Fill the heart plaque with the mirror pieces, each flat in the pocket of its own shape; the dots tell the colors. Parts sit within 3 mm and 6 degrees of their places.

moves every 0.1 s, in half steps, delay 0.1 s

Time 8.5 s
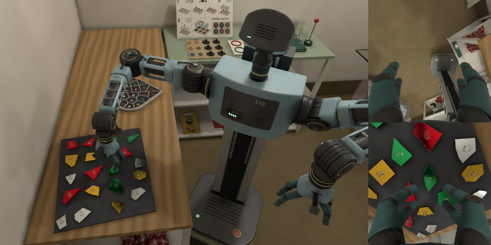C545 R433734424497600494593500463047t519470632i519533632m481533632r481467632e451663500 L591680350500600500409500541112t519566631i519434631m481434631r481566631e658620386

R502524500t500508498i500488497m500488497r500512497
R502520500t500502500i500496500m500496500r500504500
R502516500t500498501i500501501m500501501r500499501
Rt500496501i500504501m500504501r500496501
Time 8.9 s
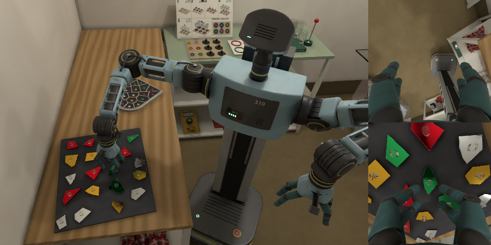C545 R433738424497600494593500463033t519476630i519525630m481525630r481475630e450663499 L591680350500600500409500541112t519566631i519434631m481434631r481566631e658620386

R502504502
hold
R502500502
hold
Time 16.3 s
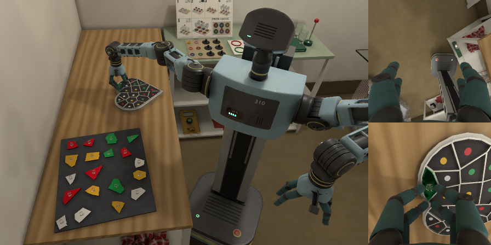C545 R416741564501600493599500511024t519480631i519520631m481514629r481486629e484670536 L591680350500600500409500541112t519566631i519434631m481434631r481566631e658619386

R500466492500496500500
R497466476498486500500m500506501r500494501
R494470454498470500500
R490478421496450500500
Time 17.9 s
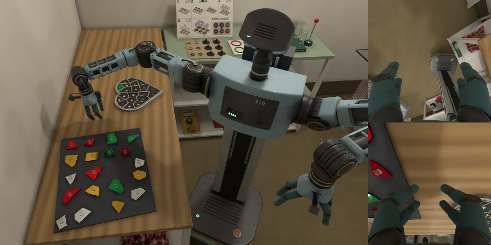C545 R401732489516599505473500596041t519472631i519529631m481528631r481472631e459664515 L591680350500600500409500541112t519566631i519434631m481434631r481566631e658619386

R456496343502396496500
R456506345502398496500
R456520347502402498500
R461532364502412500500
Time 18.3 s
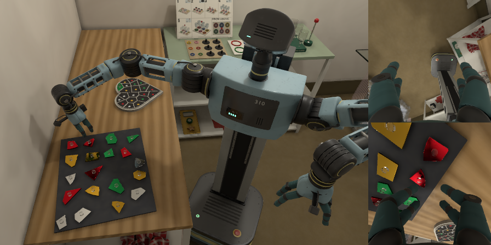C545 R393733463514598516422501563041t519472631i519529631m481528631r481472631e448663490 L591680350500600500409500541112t519566631i519434631m481434631r481566631e658619386

R468532386502426500500
R476526419502448502500
R485520451502468502500
R493514478500484504500
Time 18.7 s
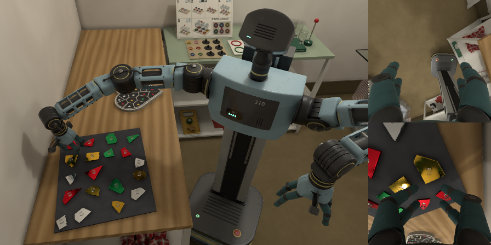C545 R387738443507597522403501526041t519471631i519529631m481528631r481472631e447666470 L591680349500600500409500541112t519566631i519434631m481434631r481566631e658619386

R498508492
R500504500
hold
R502500502500500500500
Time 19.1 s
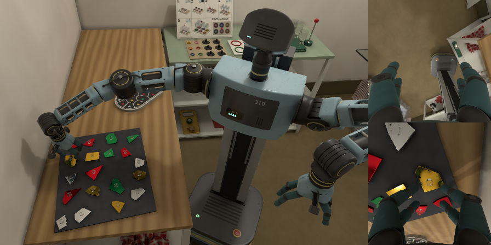C545 R386740442505597522402500521041t519471631i519529631m481528631r481472631e447667469 L591680350500600500409500541112t519566631i519434631m481434631r481566631e658619386

hold
hold
hold
R502512500t500506500i500494500m500494500r500506500
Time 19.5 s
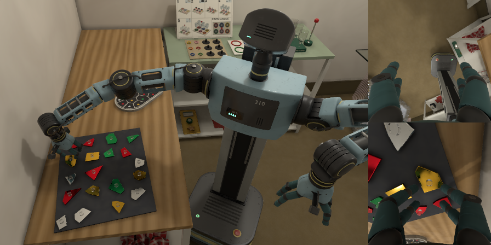C545 R386740442505597522402500521041t519471631i519529631m481528631r481472631e447667469 L591680350500600500409500541112t519566631i519434631m481434631r481566631e658619386

R502524500t500512500i500488500m500488500r500512500
R502524498t500512500i500488500m500488500r500512500
R502514500t500512500i500488500m500487500r500512500
Rt500502499i500497499m500497499r500503499
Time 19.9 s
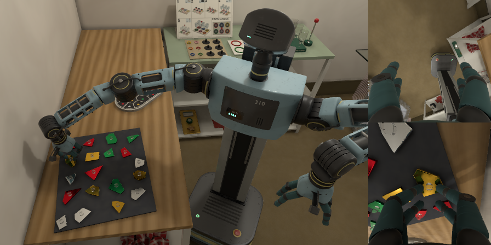C545 R386744441505597522402500521019t519483631i519518631m481518631r481482631e447669466 L591680350500600500409500541112t519566631i519434631m481434631r481566631e658619386

R504502502t500505498i500491497m500491497r500509497
Rt500509496i500486494m500486494r500514494
Rt500512495i500483492m500483492r500517492
Rt500510496i500485493r500512494
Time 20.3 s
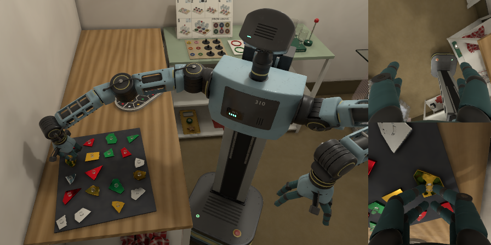C545 R386744441505597522402500521009t519487630i519513629m481506628r481494627e447669466 L591680350500600500409500541112t519566631i519434631m481434631r481566631e658619386

Rt500511496i500484493m500490495r500510495
Rt500510497i500486495m500492497r500508497
Rt500508498i500488496m500494498r500506498
Rt500509496i500486494m500492496r500508496
Rt500511496i500484493m500490495r500510495
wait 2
R502494502
R502486502
R504468506500502500500t500508496i500486494m500493496r500507497
R507450514500504500500t500505498i500492497m500498499r500501499
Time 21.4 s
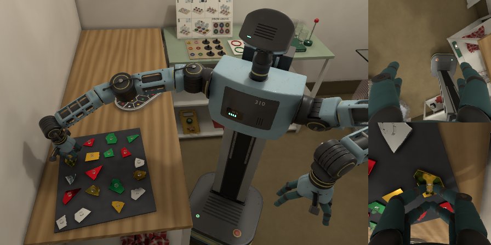C545 R386743441505597522402500521009t519488630i519513630m481506628r481494628e447668468 L591680350500600500409500541112t519566631i519434631m481434631r481566631e658619386

R516448535500512500500t500503499i500494498m500501500r500499500
R527454562500522500500t500504499i500493498m500499500r500501500
R539468596500534500500t500506498i500491497m500497499r500504499
R548476623500542500500t500508497i500488495m500494498r500506498
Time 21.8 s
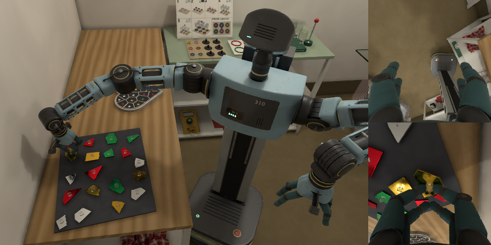C545 R388736446506597522404500527010t519487630i519513630m481507628r481493628e446664477 L591680350500600500409500541112t519566631i519434631m481434631r481566631e658619386

R554484643500548498500t500509496i500487494m500493496r500507496
R560488651500552498500t500510496i500485493m500491496r500508496e551506639
R562492656500556498500t500511495i500483492m500490494r500510495e563512632
R562494656500556498500m500490495e570518620
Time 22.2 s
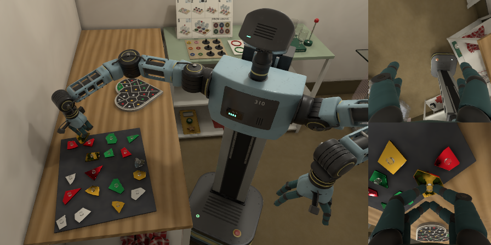C545 R398732472511598519416499555009t519488630i519513630m481506628r481494628e454664508 L591680350500600500409500541112t519566631i519434631m481434631r481566631e658620386

R562496656500556498500
R562498656500556498500t500510496
R560498657500556498500e580504582
R560498657500556498500e578506570
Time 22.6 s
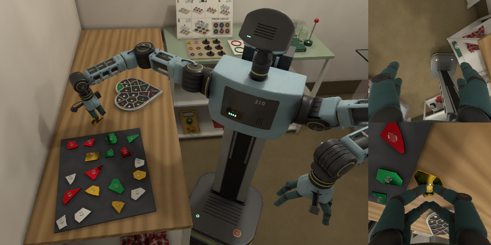C545 R408732499517598513439500579009t519488630i519513630m481506628r481494628e469665526 L591680350500600500409500541112t519566631i519434631m481434631r481566631e658619386

R558498655500556498500e579504560
R558498653502556498500e575500550
R558498653502554498500t500508497i500486494m500493497r500507497e566502540
R556498651502554498500t500507498i500488495m500495498r500505498e560500531
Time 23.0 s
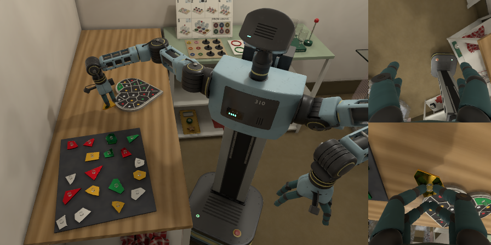C545 R417732522521598507465501594009t519488630i519513630m481506628r481494628e479666534 L591680350500600500409500541112t519566631i519434631m481434631r481566631e658620386

R554506649500552500500t500508497i500486494m500493497r500507497e547502525
R551514641502550500500t500510496i500484493m500491496r500509496e535506516
R544518620502542500500t500511495i500483492m500490495r500510495e520510509
R535522594502534500500t500509496i500485493m500492496r500508496e510510503
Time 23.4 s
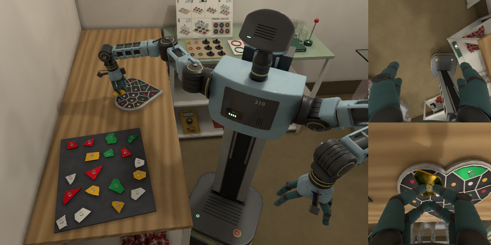C545 R427733551523597499500501600009t519488630i519513630m481506628r481494628e489667539 L591680350500600500409500541112t519566631i519434631m481434631r481566631e658620386

R523524561502522500500t500510496i500483492m500490495r500510495e500514500
R512522533502512500500
R505516512
R502510504t500508497i500486494m500493497r500507497
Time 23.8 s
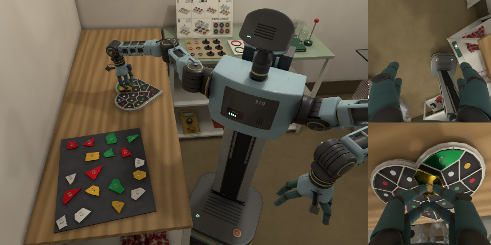C545 R431737561523597496513501599009t519488630i519513630m481506628r481494628e489669539 L591680350500600500409500541112t519566631i519434631m481434631r481566631e658620386

Rt500505498i500492497m500498499r500501499
Rt500503499i500494498m500501500r500499500
hold
Rm500499500
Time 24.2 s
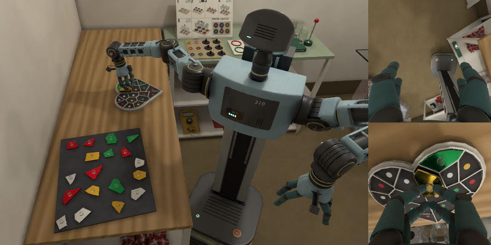C545 R430738561523597497513500599010t519487630i519513630m481507628r481493628e489669538 L591680350500600500409500541112t519566631i519434631m481434631r481566631e658620386

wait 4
R502500498
hold
hold
hold
R500502500500502500500
R498508500500504500500
R498512500
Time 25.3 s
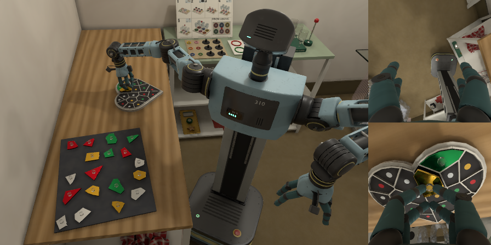C545 R430739561523597497513500599010t519487630i519513630m481507629r481492628e489670538 L591680350500600500409500541112t519566631i519434631m481434631r481566631e658620386

R500512500
R502512500
R502510498
hold
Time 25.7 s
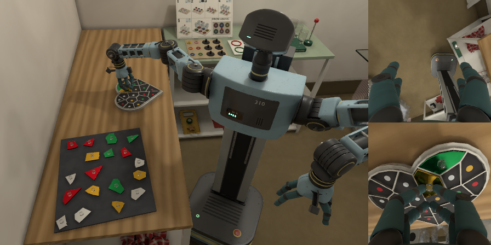C545 R430741561523597496515500599010t519487630i519513630m481507629r481492628e488671538 L591680350500600500409500541112t519566631i519434631m481434631r481566631e658620386

hold
R502502500t500505498i500491496m500497498r500503499
Rt500507498i500489496m500495498r500505498
Rt500508497i500487495m500494497r500507497
Rt500509496i500486493m500492496r500508496
Rt500504498i500493497m500496498r500504498
R502498500t500499500i500501500m500501500r500499500
R502496500t500497500i500503500m500503500r500497500
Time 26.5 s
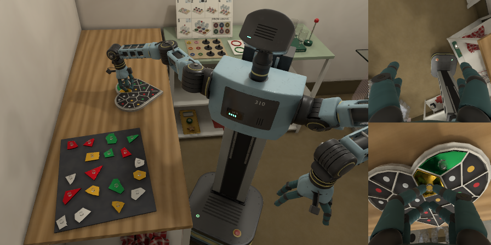C545 R430742561522597497515500599010t519487630i519513630m481506628r481493628e488671538 L591680350500600500409500541112t519566631i519434631m481434631r481566631e658620386

R502492500t500496500i500504500m500505500r500495500
R502486500t500489500i500511500m500513501r500488501
R502478500t500487501i500513501m500518502r500483502
R502470496500502500500t500490501m500516502r500485502
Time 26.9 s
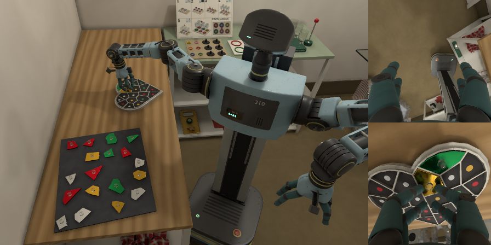C545 R430740561523597497515500599025t519479630i519520630m481514629r481485629e488670538 L591680350500600500409500541112t519566631i519434631m481434631r481566631e658620386

R500466492r500490502
R499466474500508500500m500506501r500494501
R499472450500516500500r500497501
R496478416500528500500e520498507
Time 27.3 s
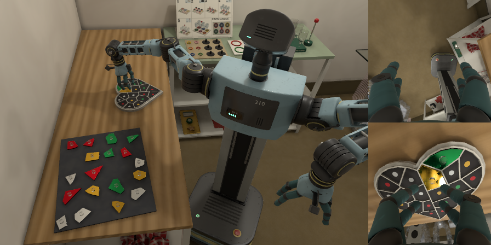C545 R430734557522597496519500598040t519472631i519528631m481528631r481473631e490667539 L591680350500600500409500541112t519566631i519434631m481434631r481566631e658620386

R494484382500538500500e520508505
R492488355498546500500
R489492339498552500500
R489494331498554500500
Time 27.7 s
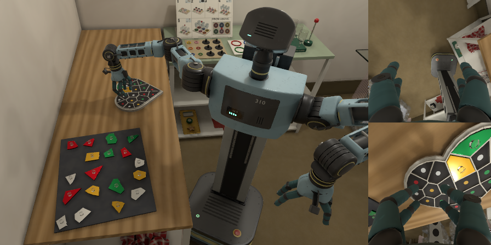C545 R428732534520598491543499590040t519472631i519528631m481528631r481472631e493668540 L591680350500600500409500541112t519566631i519434631m481434631r481566631e658619385

R489496327498556500500e482514493
R489496327496556500500e469522486
R487498327496556500500e461520482
R485496327496556500500e451516475 L502498500
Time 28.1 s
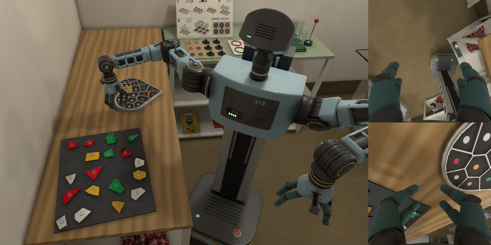C545 R426732508517598486567499574040t519472631i519528631m481528631r481472631e490670539 L591680350500600500409500541112t519566631i519434631m481434631r481566631e658620386

R485498327498556500500e442512469
R485498327498556500500e432508460
R487498329498556500500e428504454
R487496329496556500500e421496444
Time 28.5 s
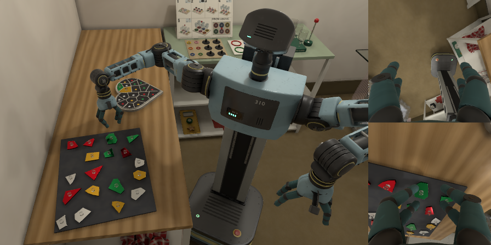C545 R423732479511598482588499548040t519472631i519528631m481528631r481472631e480672534 L591680350500600500409500541112t519566631i519434631m481434631r481566631e658620386

R485496331496556502500e417490434
R485496331498554502500e416484423
R485496331498554502500e415482407
R485496333498556502500
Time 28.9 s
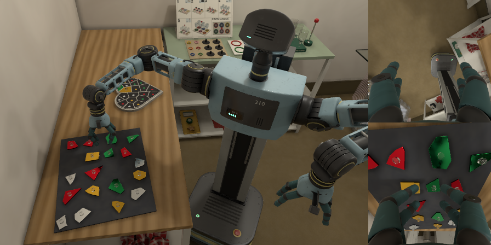C545 R419732446504598479599499514040t519472631i519528631m481528631r481472631e462669519 L591680350500600500409500541112t519566631i519434631m481434631r481566631e658620386

R483496333498556502500
R485498335498556502500
R485496333498556502500
R485496335498556502500
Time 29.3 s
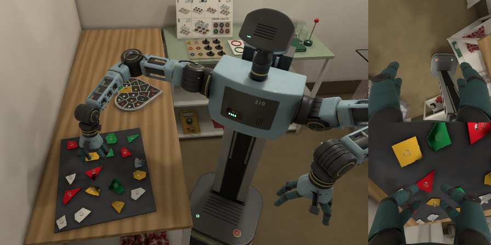C545 R416732417497598479598499480040t519472631i519528631m481528631r481472631e450663497 L591680350500600500409500541112t519566631i519434631m481434631r481566631e658619386

R487496335498556502500
R487506337498554504500
R488520343498552504500e509492324
R489530359498548504500
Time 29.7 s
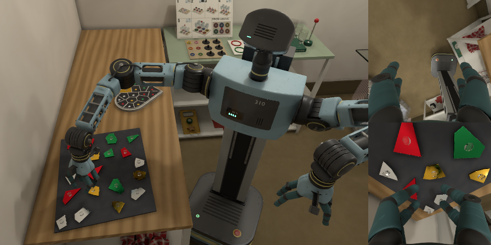C545 R413733393491598481588499453040t519472631i519528631m481528631r481472631e446659476 L591680350500600500409500541112t519566631i519434631m481434631r481566631e658619386

R490528383498540504500
R494524416496530504500
R497518448496518504500
R499514474
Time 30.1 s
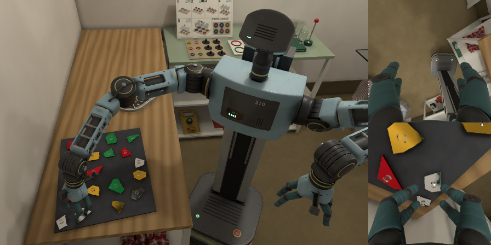C545 R411738374486598484576500435040t519472631i519528631m481528631r481472631e451661450 L591680349500600500409500541112t519566631i519434631m481434631r481566631e658619386

R499508490498504502500
R500506498
hold
hold
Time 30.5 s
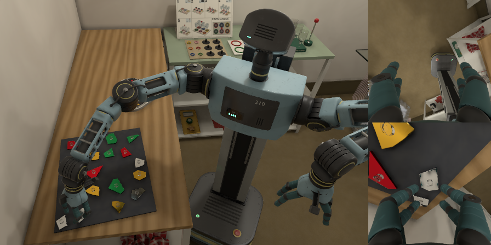C545 R411740371485597483574500433040t519472631i519528631m481528631r481472631e453663446 L591680350500600500409500541112t519566631i519434631m481434631r481566631e658619386

hold
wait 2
R502498504
hold
hold
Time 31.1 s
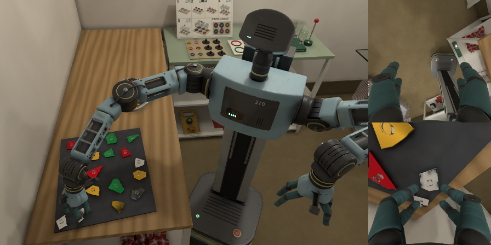C545 R411740372485597483574500433040t519472631i519528631m481528631r481472631e453663446 L591680350500600500409500541112t519566631i519434631m481434631r481566631e658619386

hold
R500512502t500506500i500494500m500494500r500506500
R500524500t500512500i500488500m500488500r500512500
R502524500t500512500i500488500r500512500
R502516500t500512500i500488500m500488500r500512500
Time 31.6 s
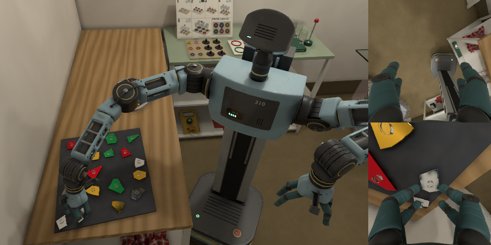C545 R411742372485597483574500433030t519477631i519523631m481524631r481476631e453664446 L591680350500600500409500541112t519566631i519434631m481434631r481566631e658619386

Rt500502499i500498499m500498499r500503499
Rt500506498i500491497m500491497r500509497
Rt500509496i500485494m500486494r500514494
Rt500512495i500481492m500482492r500518492
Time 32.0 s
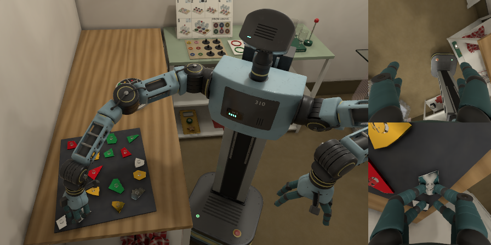C545 R411744371485597483574500433012t519486630i519515630m481514630r481486630e453666445 L591680350500600500409500541112t519566631i519434631m481434631r481566631e658619386

Rt500507498i500489496m500493498r500507497
Rt500503499i500494498m500502501r500499501
hold
Rm500501500
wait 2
R502494502
R502486504
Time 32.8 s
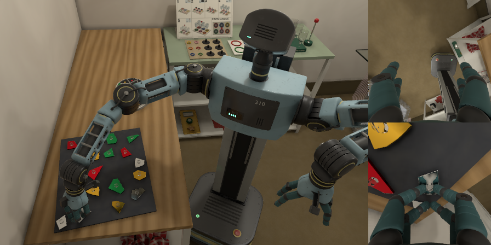C545 R411744371485597483574500433010t519487630i519513630m481508628r481493629e453666445 L591680350500600500409500541112t519566631i519434631m481434631r481566631e658619386

R502466508500498500500
R503450516500494500500
R508446536500486500500
R513456565500476500500t500505498i500493497m500498500r500501499
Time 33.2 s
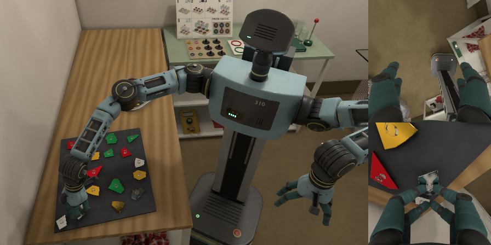C545 R411737374485597483576500435010t519487630i519513630m481508628r481493629e451662450 L591680349500600500409500541112t519566631i519434631m481434631r481566631e658619386

R519468601500462500500t500506498i500491496m500497499r500503498
R523478631500450500500t500507497i500489495m500495498r500505497
R528484652500442498500t500508497i500487495m500493497r500506497
R531488664500438498500t500509496i500485494m500492496r500508496
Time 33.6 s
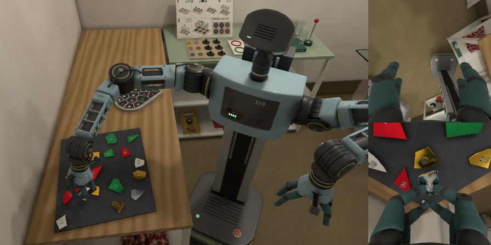C545 R414733393490597479590501457009t519488630i519513630m481507628r481494627e446659475 L591680350500600500409500541112t519566631i519434631m481434631r481566631e658620386

R533492668502436498500t500510496i500484493m500491496r500509496
R535496670502436498500
R535496670502436498500t500511496i500483493m500490496r500510496e560542651
R535498672502436498500e575546642
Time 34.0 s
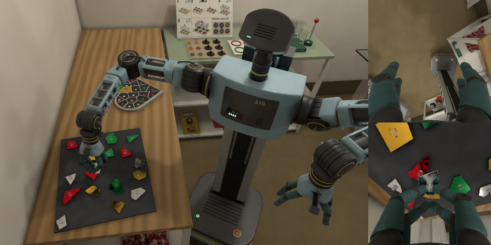C545 R420731422498597477600501494009t519488630i519513630m481506628r481495628e452664504 L591680350500600500409500541112t519566631i519434631m481434631r481566631e658620386

R535500672502434498500e585546627
R533500674502434498500e592536611
R533500676502434498500e597526597
R533500676502436498500e598516583
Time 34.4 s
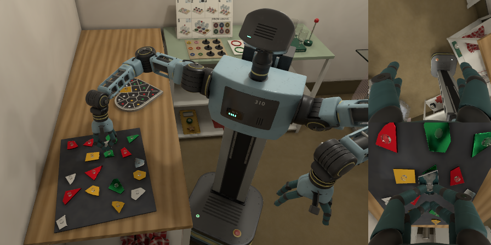C545 R425731448505597478596501527009t519488630i519513630m481506628r481495628e464670521 L591680350500600500409500541112t519566631i519434631m481434631r481566631e658619386

R533500676502436498500e596508571
R533500678502436500500e593500559
R532500680502434500500e591492551
R530498680502434498500e582486540
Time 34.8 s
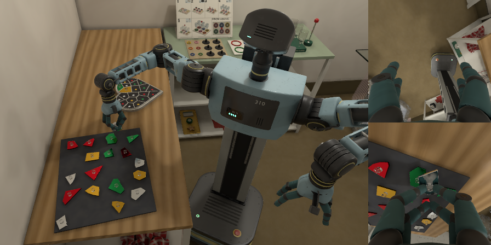C545 R430732478513597481579501561009t519488630i519513630m481506628r481495628e482673534 L591680350500600500409500541112t519566631i519434631m481434631r481566631e658620386

R530498680502434498500e572460534
R530500680502436498500e557426527
R530500682502436500500e535372514
R527498680502436500500e510346495
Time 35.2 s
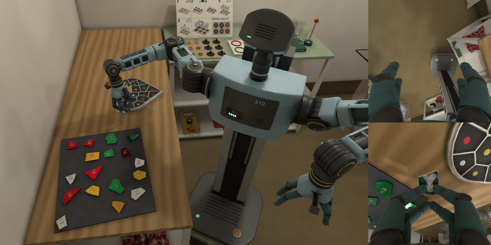C545 R436732509520597487550501587009t519488630i519513630m481506628r481495628e495667541 L591680350500600500409500541112t519566631i519434631m481434631r481566631e658620386

R525502678504438502500e497370484
R521508667502440502500e493422484
R518516643502450502500e491462487
R516522613502460500500e483480489
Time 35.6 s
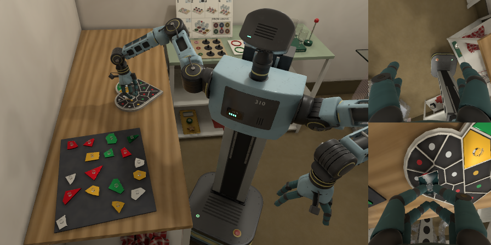C545 R440733539522597495516501599009t519488630i519513630m481506628r481495628e496646540 L591680350500600500409500541112t519566631i519434631m481434631r481566631e658619386

R512524575502472500500e480490491
R506520540e482494493
R503516516502492502500e488492493
R502510506t500509496i500485493m500493496r500507496e486492493
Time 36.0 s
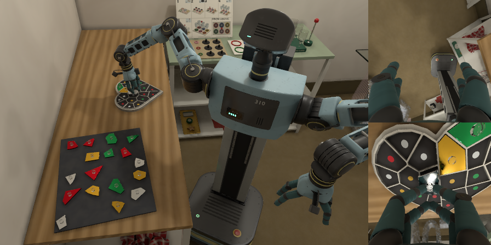C545 R442737552523597499500501600009t519488630i519513630m481506628r481495628e493644538 L591680350500600500409500541112t519566631i519434631m481434631r481566631e658620386

R502506500t500505498i500491496m500499499r500501499e492494496
Rt500504499i500493497m500501500r500499500
R502500500
hold
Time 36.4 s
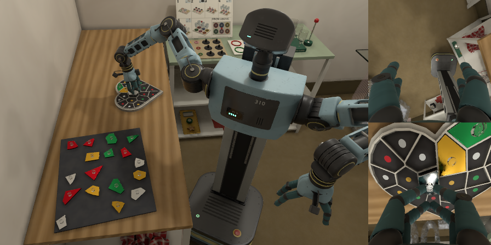C545 R442738552522597500499500600010t519487630i519514630m481508628r481493628e492643537 L591680350500600500409500541112t519566631i519434631m481434631r481566631e658619386

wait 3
R502500498
hold
R502500498
hold
hold
